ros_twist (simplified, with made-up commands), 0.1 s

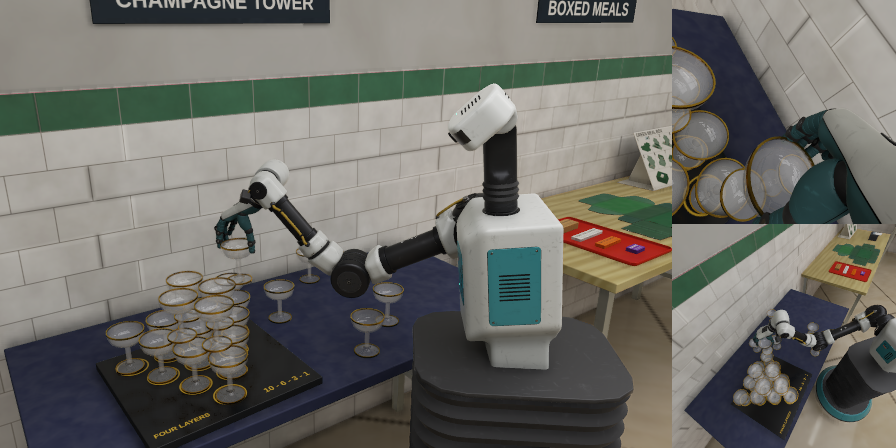R 640 -314 270, 1 -1 -100, 96 -28 1, 79, tips 15 2 126, 21 95 126, 4 96 125, -12 94 122, -27 95 107. Base. Camera 234 1061 825, 10 -94 -33, -99 -10 0

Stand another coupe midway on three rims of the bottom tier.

twist: {linear: {x: 0.080, y: 0.168, z: -0.042}, angular: {x: -0.02, y: -0.03, z: 0.15}}
gripper: {position: 0.064}
thumb: {thumb_x: 0.000, thumb_y: 0.000, thumb_z: 0.000}
index: {index_x: 0.000, index_y: 0.000, index_z: 0.000}
middle: {middle_x: 0.000, middle_y: 0.000, middle_z: 0.000}
ring: {ring_x: 0.000, ring_y: 0.000, ring_z: 0.000}
little: {little_x: 0.000, little_y: 0.000, little_z: 0.000}
cmd_vel: {linear: {x: 0.000, y: 0.000}, angular: {z: 0.00}}
